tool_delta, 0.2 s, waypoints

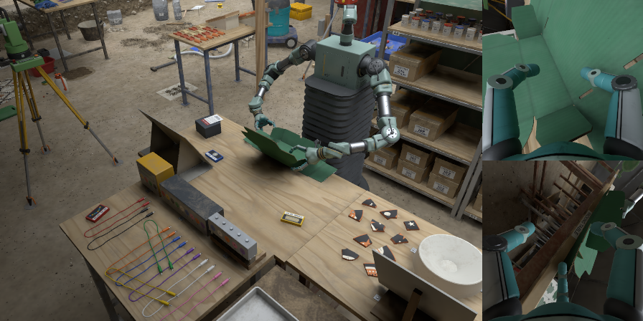R 106 1280 1972, 26 31 -92, 16 -95 -27, 96, tips 0 -56 146, 49 28 146, -48 27 147. L 238 1215 1614, -74 53 41, 67 53 52, 79, tips 0 40 145, 42 -24 146, -47 -29 147. Base. Camera 2030, -2 60 80, 100 4 0

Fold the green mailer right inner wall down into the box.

R502579511506508474501t500499500i500500500m500501500 L493505504501499502503t500508502i500500500m504504500 B501500500
